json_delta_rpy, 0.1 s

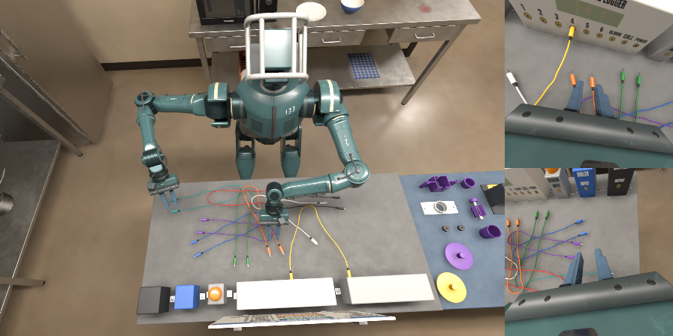R 412 -412 176, 61 19 -77, 29 -96 0, 23. L 530 -5 96, 64 -1 -76, 1 -100 2, 22. Base. Camera 748 -69 1159, -45 -2 -89, 1 100 -2

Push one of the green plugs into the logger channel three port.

{"left": {"position": {"x": -4.7, "y": -4.2, "z": -4.0}}}
